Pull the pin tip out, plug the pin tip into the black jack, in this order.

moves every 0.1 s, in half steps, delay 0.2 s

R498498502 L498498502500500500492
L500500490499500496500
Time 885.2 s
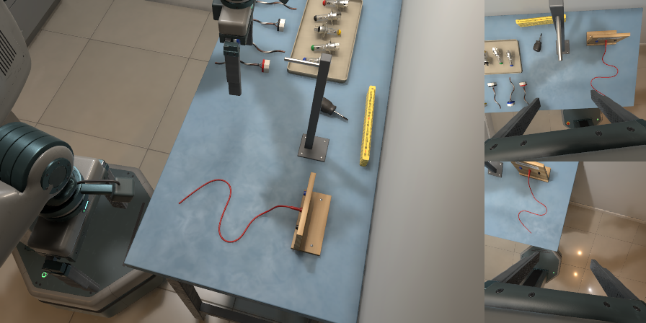C560 R441663305500600501482501402128e395608235 L495669403500600500482500402128e473613484

L501504471498502490482
L505510440497502482500
L509518409493504473481
L515524385492504467500
L518530372491506463482
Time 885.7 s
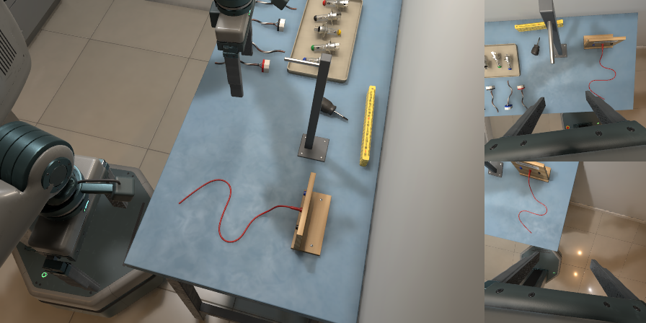C560 R441663305500600501482501402128e395608235 L496670395508600499482500402083e475613479

L522536372490506461500
L526542373488506460482e516520403
L530550378488506460500
L535556383488506460489
L540566392490506459500
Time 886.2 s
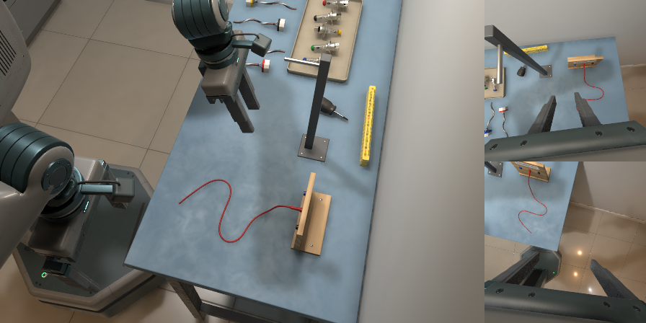C560 R441663305500600501482501402128e395608235 L502679367535593492478500403036e479616460

L549574403490506459500
L548578422489506463500
L546574444490504467500e498562460
L538560466491504473500e497552476
L527544483494502481500e498540488
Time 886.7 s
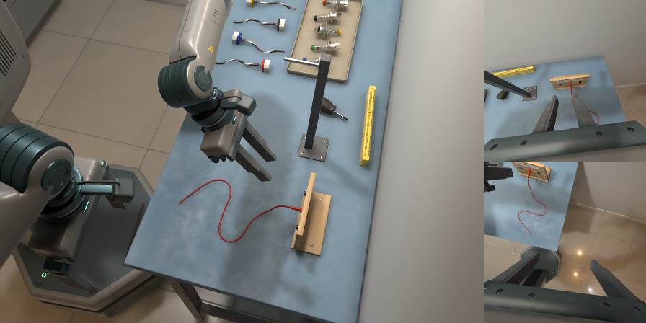C560 R441663305500600501482501402128e395608235 L511694350556581485474500403036e480627445

L517528495497502486500e498524492
Le499514496
hold
L500500502
hold
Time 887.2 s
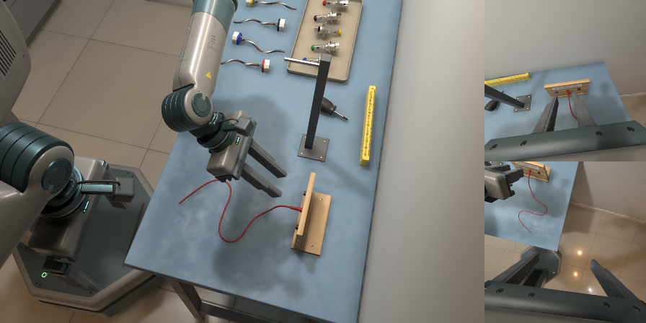C560 R441663305500600501482501402128e395608235 L514699348562577483473500404036e479632443

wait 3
L497496505
hold
hold
L499496504
hold
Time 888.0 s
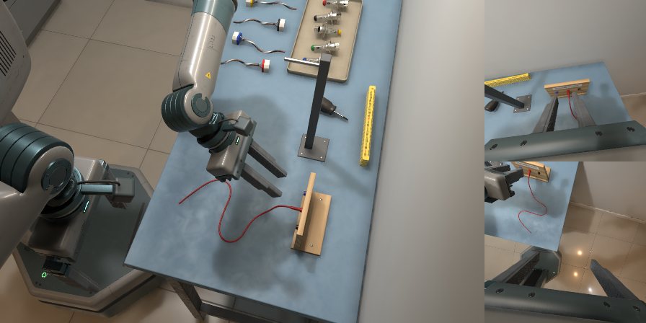C560 R441663305500600501482501402128e395608235 L514699349562577483473500404036e479632444

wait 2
L500504500
L504514499498500500495
L509528494
L513540493498500500494
L515546491
L515548491500500500497
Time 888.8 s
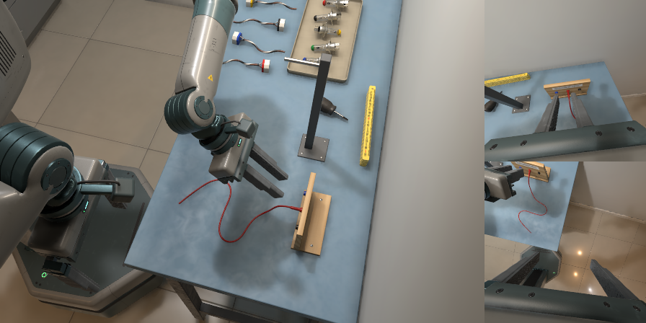C560 R441663305500600501482501402128e395608235 L516703348562577483473500404028e479635443

L514548489e495532483
L517550491500500500497e495528483
L519548490
L517548493
L515542493
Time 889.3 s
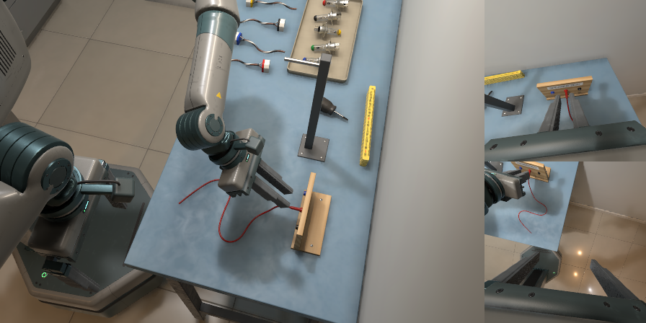C560 R441663305500600501482501402128e395608235 L520714345562577483473500404022e478641440

L513536495
L509526496
L508516498
L504508499
hold
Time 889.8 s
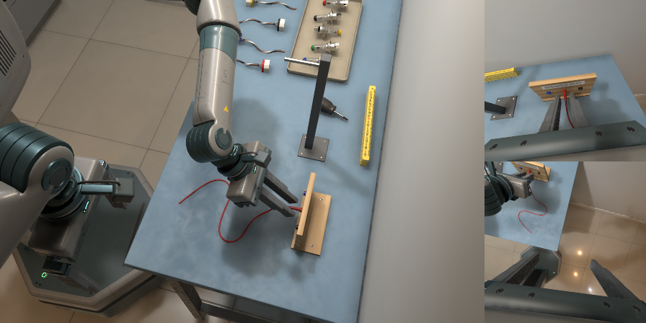C560 R441663305500600501482501402128e395608235 L522720344562577483473500404022e477646438

hold
L498498502500500500478
hold
hold
hold
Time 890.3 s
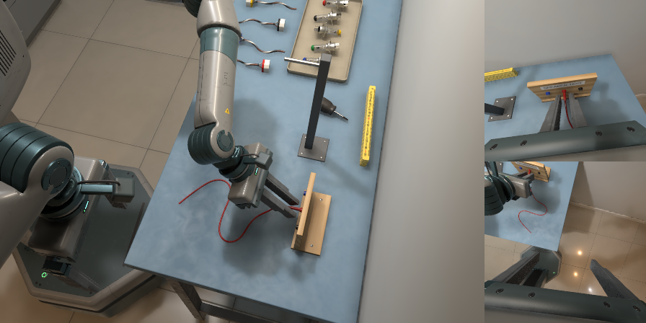C560 R441663305500600501482501402128e395608235 L523721344562577483473500404006e477646438

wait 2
L494498503
L491498504
L485498507
L477498508
L471498510
L469498510e501498504
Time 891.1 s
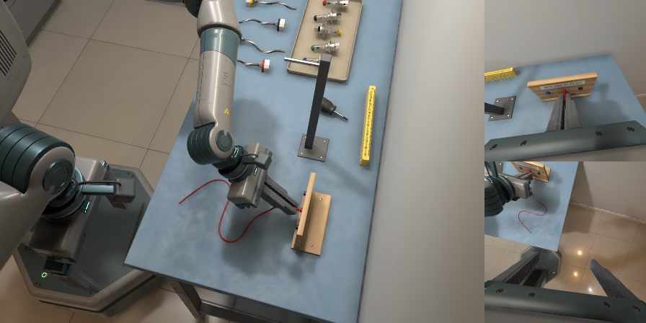C560 R441663305500600501482501402128e395608235 L522721344562576483473500404005e477646438

L474498503e500500498
L480498492e499496486
L482498479
L482498469
L485496464
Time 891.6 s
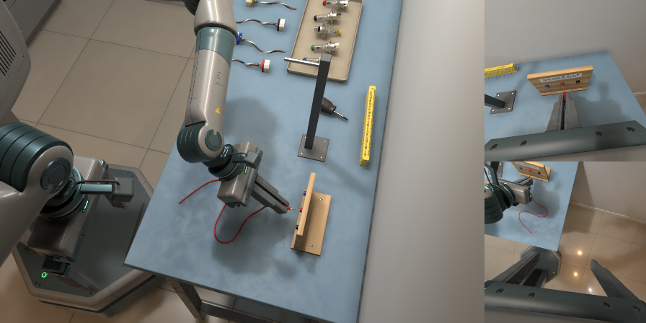C560 R441663305500600501482501402128e395608235 L517721344562577483473500404005e477646437

L489496461
L496498466
L501498471
L502498481
hold
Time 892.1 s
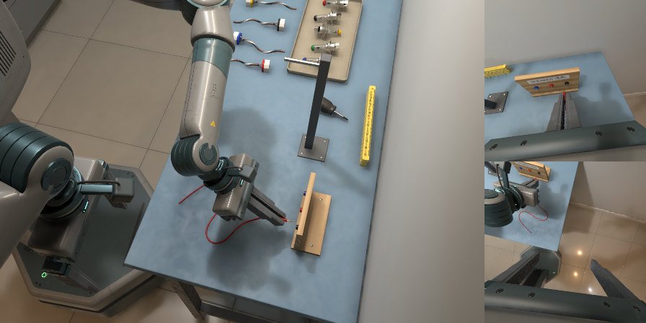C560 R441663305500600501482501402128e395608235 L515721336562577483473500404005e476647430

hold
L498498502
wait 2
L500498502
L504498501
L506498501
L508498498
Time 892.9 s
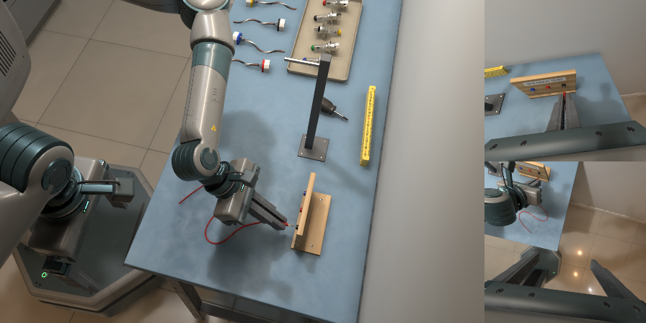C560 R441663305500600501482501402128e395608235 L516721335562577483473500404005e476647429

L508498498
L508496498
L508496500
hold
hold
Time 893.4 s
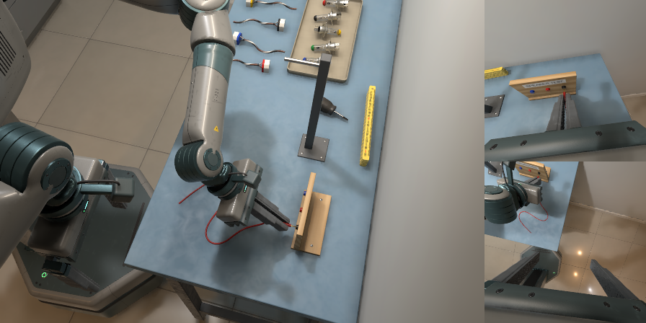C560 R441663305500600501482501402128e395608235 L517721335562577483473500404005e476647429

L502498502
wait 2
L506498501
L512498500
L518498499
L520498496e498496492
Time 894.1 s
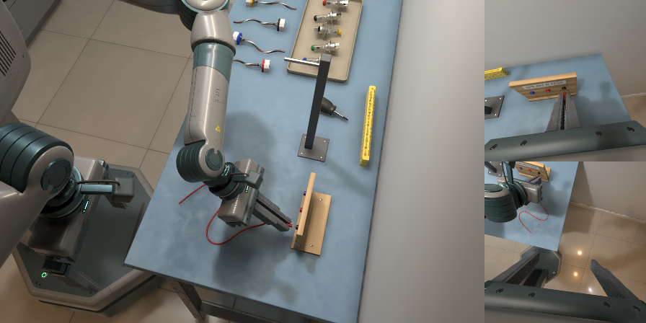C560 R441663305500600501482501402128e395608235 L518721334561577483473500404005e476647428

L520498496e498496492
L520498498e499496494
L514498499
hold
L508498500
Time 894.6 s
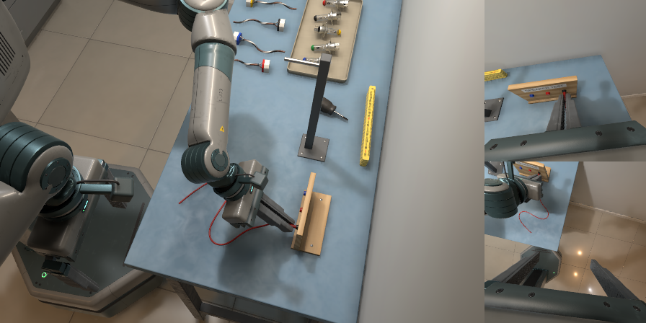C560 R441663305500600501482501402128e395608235 L520721334561578483473500404005e475646428

L502498502
L498498502
L497498505
hold
hold
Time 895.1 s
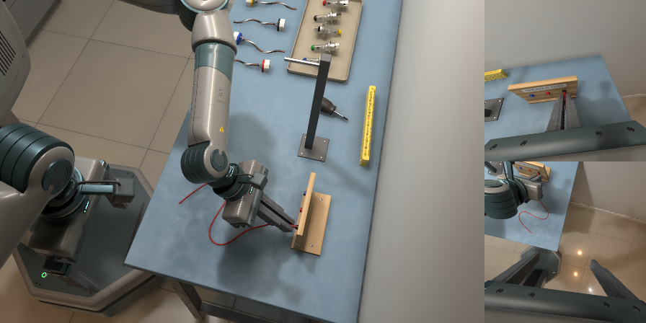C560 R441663305500600501482501402128e395608235 L520721334561577483473500404005e476647428

L496498503
hold
hold
L496498503500500500521
hold
hold
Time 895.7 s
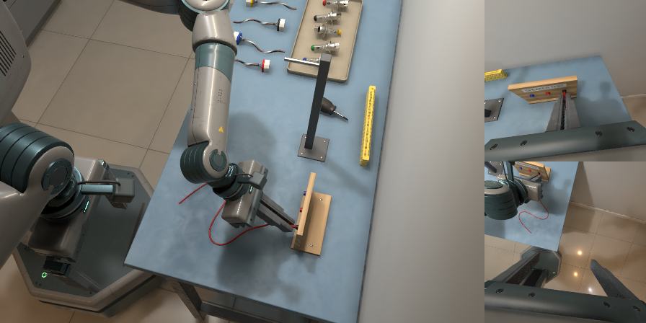C560 R441663305500600501482501402128e395608235 L520721334562577483473500404010e476647428

hold
L496490503498500500506
L491478504
L477458508500500500512
L464438513e509466513
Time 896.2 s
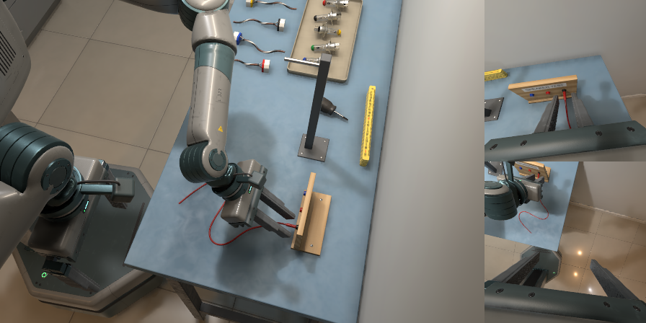C560 R441663305500600501482501402128e395608235 L519720334562577482473499404032e476646429

L448422516500500500513e510454512
L439418520e510448510
L437426520500500500503e508454509
L441436520e505462505
L452452517502500500500e503476504
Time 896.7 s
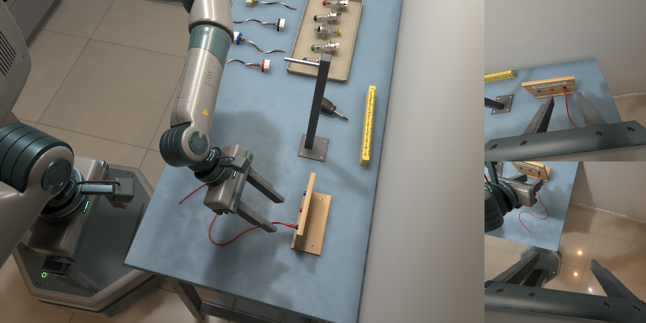C560 R441663305500600501482501402128e395608235 L508705337562577482473499404060e478638432

L464466513e502482502
L475478509e500494500
Le500498498
hold
hold
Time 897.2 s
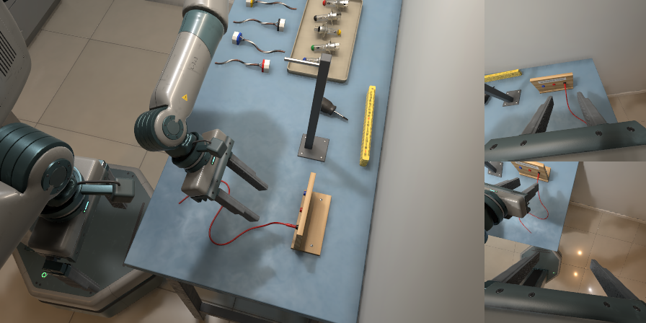C560 R441663305500600501482501402128e395608235 L503699339562577483473500404060e478634433

hold
hold
hold
hold
hold
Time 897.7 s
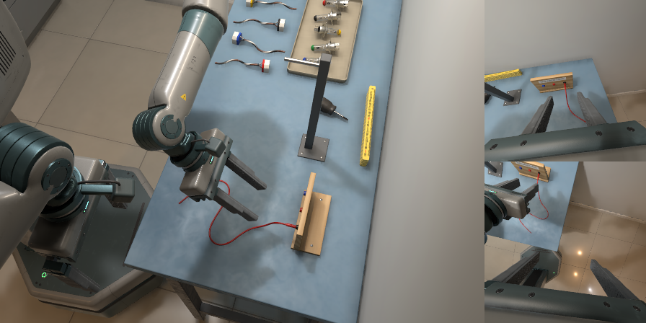C560 R441663305500600501482501402128e395608235 L503700339562577483473500404060e478634433

hold
hold
hold
hold
hold
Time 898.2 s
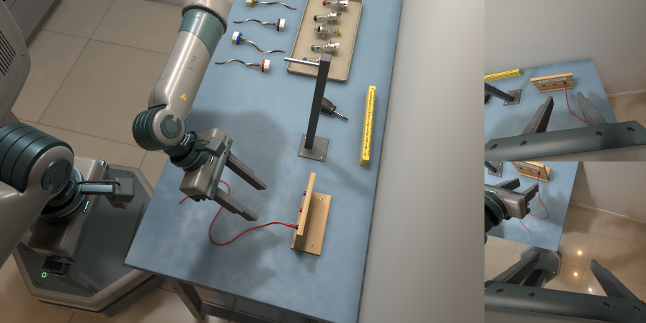C560 R441663305500600501482501402128e395608235 L503700339562577483473500404060e478634433

done
